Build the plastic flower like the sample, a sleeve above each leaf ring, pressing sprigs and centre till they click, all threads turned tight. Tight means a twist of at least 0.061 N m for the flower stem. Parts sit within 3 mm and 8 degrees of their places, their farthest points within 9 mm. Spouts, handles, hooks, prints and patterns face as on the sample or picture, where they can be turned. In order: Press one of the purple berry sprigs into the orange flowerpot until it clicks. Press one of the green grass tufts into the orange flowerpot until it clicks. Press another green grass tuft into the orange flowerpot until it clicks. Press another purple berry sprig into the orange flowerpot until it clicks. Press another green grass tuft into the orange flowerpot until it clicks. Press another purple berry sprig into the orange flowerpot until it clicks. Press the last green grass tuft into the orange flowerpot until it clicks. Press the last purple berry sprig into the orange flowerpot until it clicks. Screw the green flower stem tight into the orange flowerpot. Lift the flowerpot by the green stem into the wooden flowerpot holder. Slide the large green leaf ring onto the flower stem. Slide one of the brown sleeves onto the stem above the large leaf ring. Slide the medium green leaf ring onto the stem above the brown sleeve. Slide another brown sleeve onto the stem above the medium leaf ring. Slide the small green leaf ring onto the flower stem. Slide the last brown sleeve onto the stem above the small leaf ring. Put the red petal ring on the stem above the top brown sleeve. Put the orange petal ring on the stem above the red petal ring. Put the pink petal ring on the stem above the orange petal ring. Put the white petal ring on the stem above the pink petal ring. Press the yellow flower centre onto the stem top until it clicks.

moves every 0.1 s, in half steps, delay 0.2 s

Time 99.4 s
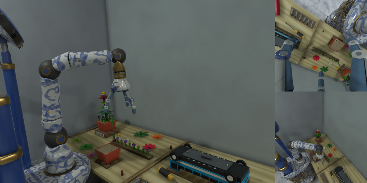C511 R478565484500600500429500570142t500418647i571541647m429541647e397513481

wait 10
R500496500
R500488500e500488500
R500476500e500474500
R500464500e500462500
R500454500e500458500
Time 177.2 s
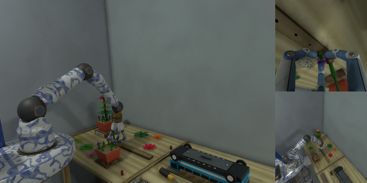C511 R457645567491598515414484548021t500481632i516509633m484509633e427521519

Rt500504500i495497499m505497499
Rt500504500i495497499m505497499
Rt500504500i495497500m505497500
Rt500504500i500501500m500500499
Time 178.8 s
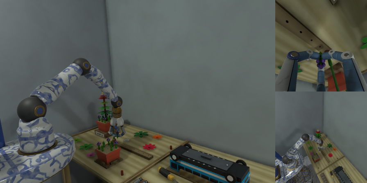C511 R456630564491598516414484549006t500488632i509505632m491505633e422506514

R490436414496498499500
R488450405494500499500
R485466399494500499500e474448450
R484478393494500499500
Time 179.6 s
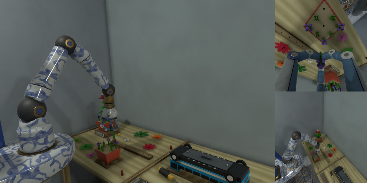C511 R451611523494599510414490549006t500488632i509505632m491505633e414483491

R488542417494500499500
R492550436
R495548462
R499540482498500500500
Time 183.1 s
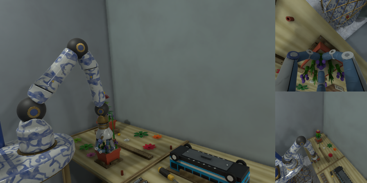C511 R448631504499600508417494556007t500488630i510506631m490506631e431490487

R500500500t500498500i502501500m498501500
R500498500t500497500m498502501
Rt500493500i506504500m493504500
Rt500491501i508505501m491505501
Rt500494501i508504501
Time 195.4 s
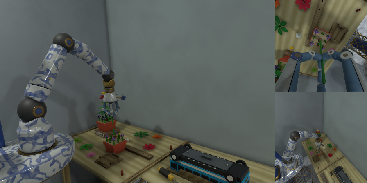C511 R454593544500600500422500437000t500494632i508505632m492505632e414483492

R498500500
hold
hold
hold
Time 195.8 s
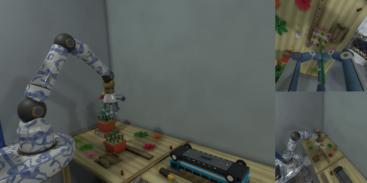C511 R454593544500600500422500438000t500494632i508505632m492505632e415483491

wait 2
R500504502
R500508502
R500510502
R500508500
R500510500
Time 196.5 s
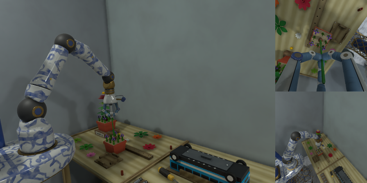C511 R454594545500600500422500438000t500494632i508505632m492505632e415484492

R500510500
hold
hold
R500504498498546500500t500507494i486495488m514494489
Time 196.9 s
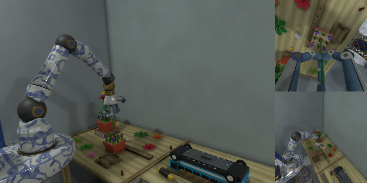C511 R454596545500600500422500437000t500494632i508505632m492505632e416484492

R500502500498592500500t500513489i479491480m521490481
R500502500500612500500t500517485i475488473m525487474
R500502500500614500500
R500502500500614500500m525487474
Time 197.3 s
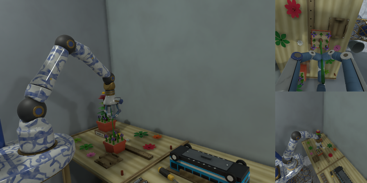C511 R454596545500600500401500485000t500494632i508505631m492505632e414485495

R500500500500614500500t500517485
R500500500500616500500
R500500500500614500500
R500500500500612500500
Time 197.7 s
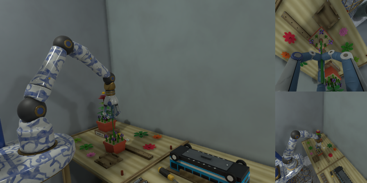C511 R454596545499600500423499564000t500494632i508505631m492505632e410485498

R500498500498614500500
R500498500498614500500e470508526
R500498500500614498500
R500498500500614498500
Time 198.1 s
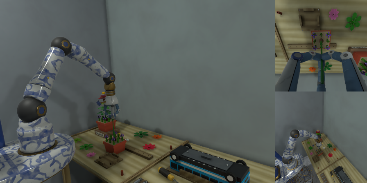C511 R455596545499600500495500600000t500494632i508505632m492505632e405486502

R500498500500614500500
R502498500500612500500
R502498500500612500500
R500496500500612500500e472516526
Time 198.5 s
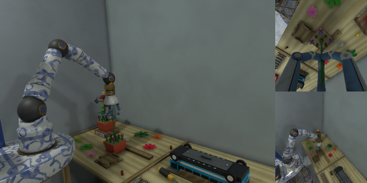C511 R455596545499600500571500571000t500494632i508505632m492505632e400488506

R500496502500612500500
R500496500500612500500
R502496500500614500500
R500496500500614500500e472522526
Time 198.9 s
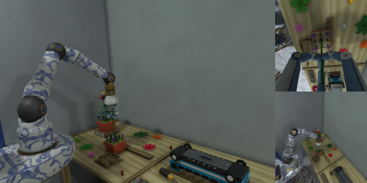C511 R455596545499600500600501496000t500494632i508505632m492505632e395492511

R500496500500612498500
R500496500500612498500
R500496500500614500500
R500496500502614500500e477530527
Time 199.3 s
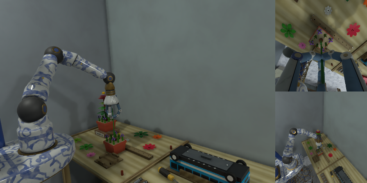C511 R455596546500600500564500423000t500494632i508505632m492505632e389497517

R500496500500612500500
R500496500500612500500
R502498500500606500500t500513489i479490481m520489481
R500498500502568500500t500505497i492496495m508496495
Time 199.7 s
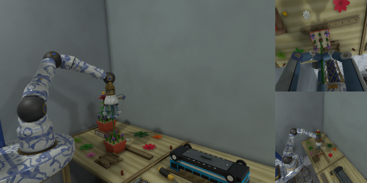C511 R455596546499600499486499401000t500494632i508505632m492505632e384503522

R500496500t500499500i500500501m500500501
Rt500498500i501501500m499501500
Rt500498499i501501499m498501499
Rt500498499i502502499m498501499
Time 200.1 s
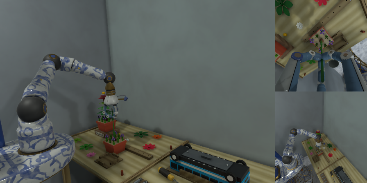C511 R455596546499600500457500410003t500492633i509505633m491506633e383505523

Rt500493499i504503499m496503499
Rt500493500i504502500m496502500
Rt500495500i502501500m497501500
Ri501500501m500500501
hold
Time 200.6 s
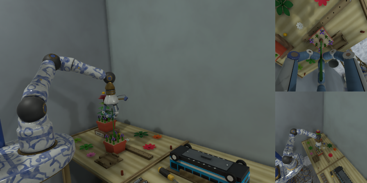C511 R455596546499600500458500409014t500485632i512507632m487508632e383505523

hold
R500500500498454500500e503494495
R500500500498408500500
R500500500500388500500
R500498498500388500500
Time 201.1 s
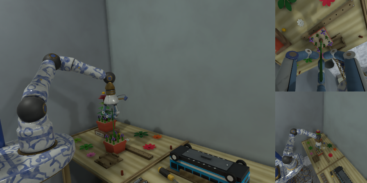C511 R455596546499600499489499401014t500485632i513507633m487508633e384503522

R500498500500388500500e520474478
R500500500500386500500
R500500500500386500500
R500500500500388500500
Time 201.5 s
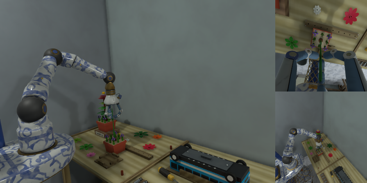C511 R455596546500600500566500425014t500485632i513507633m487508633e389497517

R500500500500388500500e525480479
R500500500498386502500
R500498498498386500500
R500500500500386500500
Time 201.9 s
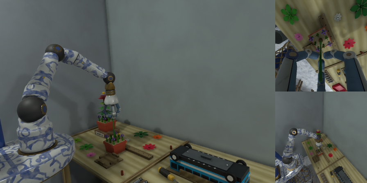C511 R455596546500600500600500499014t500485632i513507633m487508633e395492512

R500500500500386502500
R500500500500388502500e523490479
R500500500500386500500
R498498500500386500500
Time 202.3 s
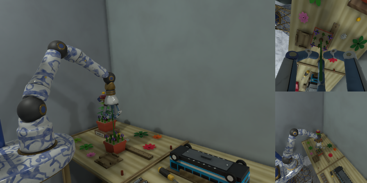C511 R455596546499600500568501573014t500485632i513507633m487508633e400489507

R500498500500388500500
R502500500500386500500
R500500500500386500500
R498500500500388502500e520494486
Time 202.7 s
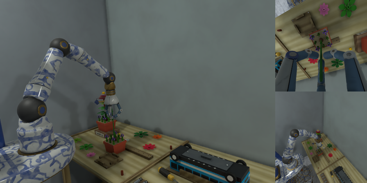C511 R455596546500600500481500598014t500485632i513507633m487508633e406486502

R500500498500386500500
R500500500500386500500
R500500500500388500500
R500500500500388500500t500503501i497499500m503498500
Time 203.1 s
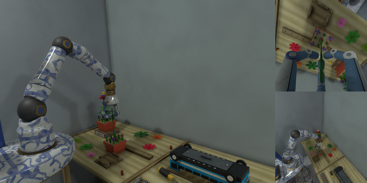C511 R455596546500600500420500560014t500485632i513507633m487508633e410485498

R500500500500386500500t500505501i495497500m505497500
R500500500500386500500t500505500e518500486
R500500500500386500500t500505500i495497500m505497500
R498500500500394500500t500505500i495497500m505497500
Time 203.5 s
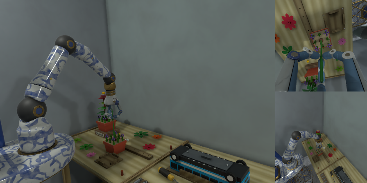C511 R455596546500600500402500481006t500489633i509505633m491506633e415485495

R500498498500434500500t500505500i500500499m500500499
R500500498500484500500t500504496i494496494m506496494e511500492
R500500500500542500500t500511489i484490484m517491483
R500500500500590500500t500517483i476485474m525486473
